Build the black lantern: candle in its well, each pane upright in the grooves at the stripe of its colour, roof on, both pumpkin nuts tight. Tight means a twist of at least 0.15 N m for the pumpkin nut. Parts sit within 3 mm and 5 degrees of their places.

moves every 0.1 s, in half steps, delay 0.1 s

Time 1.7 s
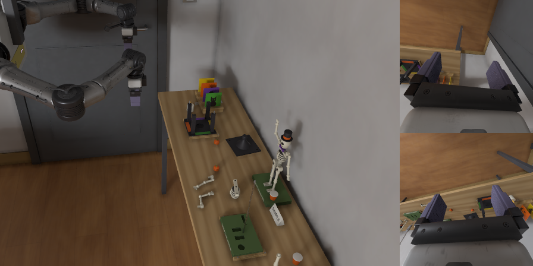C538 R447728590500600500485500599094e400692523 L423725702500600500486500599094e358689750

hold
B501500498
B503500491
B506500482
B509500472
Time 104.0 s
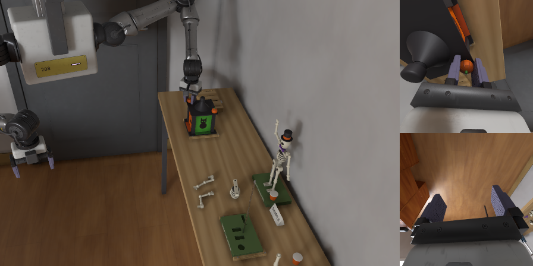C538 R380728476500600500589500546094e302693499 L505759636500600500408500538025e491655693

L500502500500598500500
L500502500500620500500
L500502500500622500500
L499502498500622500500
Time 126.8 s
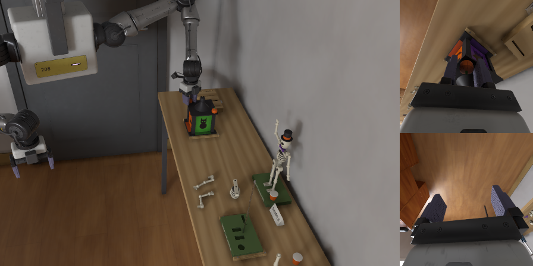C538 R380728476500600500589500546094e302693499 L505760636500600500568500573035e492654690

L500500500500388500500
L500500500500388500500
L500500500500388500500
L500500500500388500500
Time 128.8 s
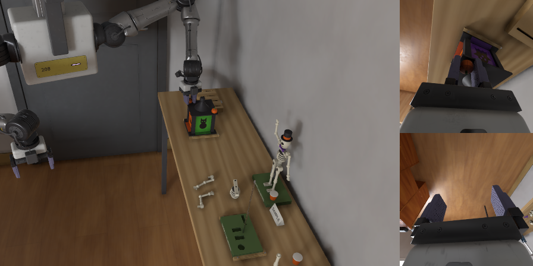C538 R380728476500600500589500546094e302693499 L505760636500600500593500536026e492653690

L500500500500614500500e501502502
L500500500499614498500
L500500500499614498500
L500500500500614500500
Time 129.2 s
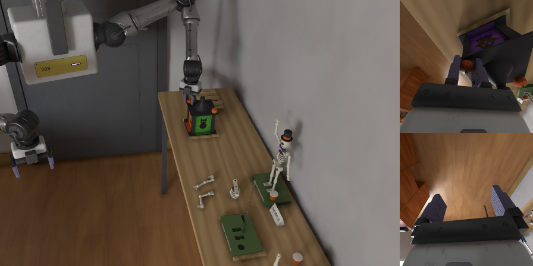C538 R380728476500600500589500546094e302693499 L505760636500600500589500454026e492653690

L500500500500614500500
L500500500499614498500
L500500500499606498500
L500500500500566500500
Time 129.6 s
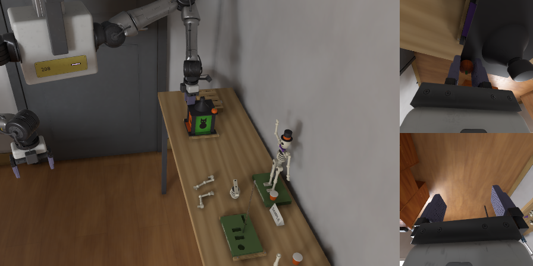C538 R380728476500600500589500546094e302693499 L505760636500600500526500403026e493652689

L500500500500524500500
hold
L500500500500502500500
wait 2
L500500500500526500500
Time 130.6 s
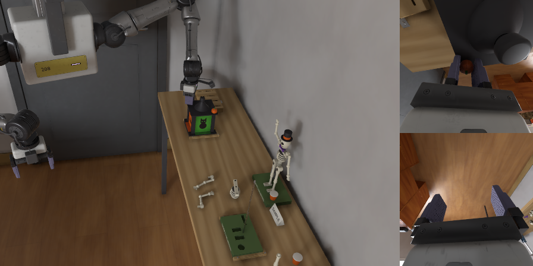C538 R380728476500600500589500546094e302693499 L505760636500600500477500403026e493651688

L499500498500564500500
L499500498500564500500
L499500498500562500500
L499500498500540500500
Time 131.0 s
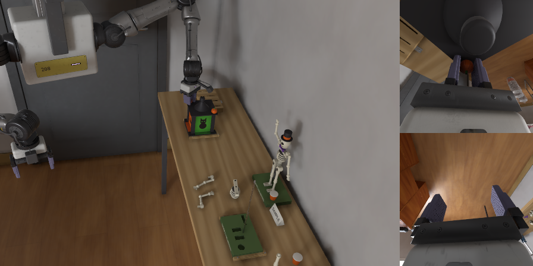C538 R380728476500600500589500546094e302693499 L505760637500600500435500424026e493651687

hold
hold
L500500500498502501510
hold
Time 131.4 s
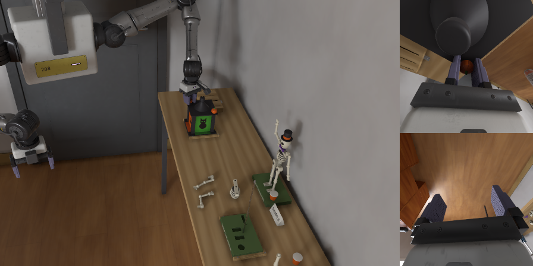C538 R380728476500600500589500546094e302693499 L505760636500600500423500436026e493651687

hold
hold
hold
hold
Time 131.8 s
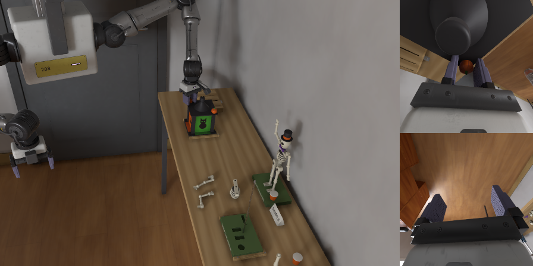C538 R380728476500600500589500546094e302693499 L505760636500600500423500436036e493651687

L500498500
L500484500
L500466500
L503446508
L507432521
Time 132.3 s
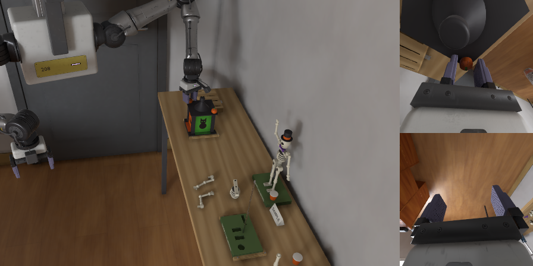C538 R379728476500600500589500546094e302693499 L505757636500600500423500436036e491648687

L519430551
L528438571
L525456563
L517474545
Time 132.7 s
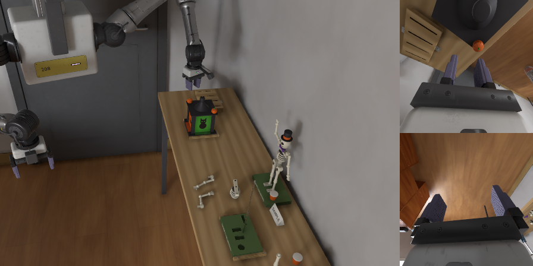C538 R380728476500600500589500546094e302693499 L509742646500600499423500436036e481635692

L513484533e478500528
L513484533e474532559
L513484532e468566587
L509488527e467590591
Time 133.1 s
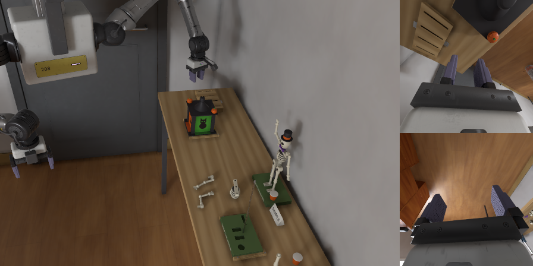C538 R380728476500600500589500546094e302693499 L512738654500600499423500436036e474635701

L508494518e478582566
Le490544533
hold
hold
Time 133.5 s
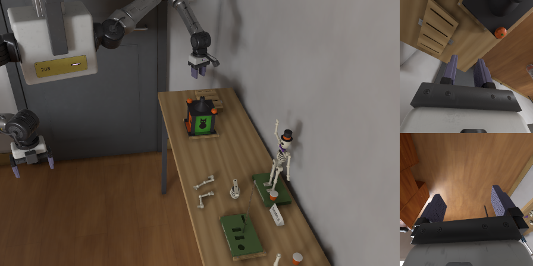C538 R379728476500600500589500546094e302693499 L514736659500600499423499436036e469650715

hold
hold
hold
L500498500
hold
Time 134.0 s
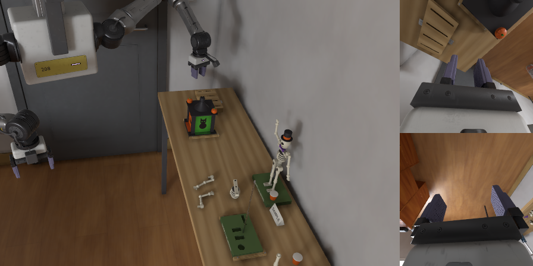C538 R380728476500600500589500546094e302693499 L514736658500600500423500436036e469650715

hold
hold
hold
hold
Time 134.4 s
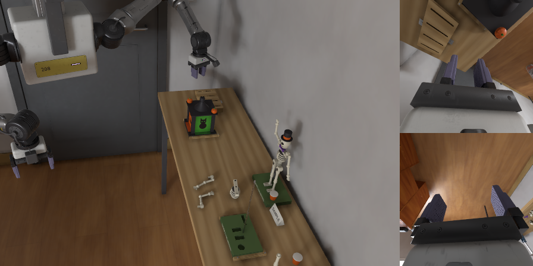C538 R380728476500600500589500546094e302693499 L514736658500600500423500436036e469650715

hold
hold
hold
hold
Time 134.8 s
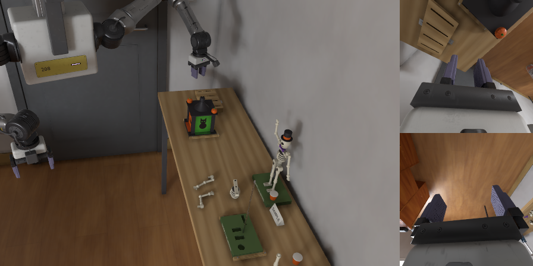C538 R380728476500600500589500546094e302693499 L514736658500600500423500436036e469650715

done
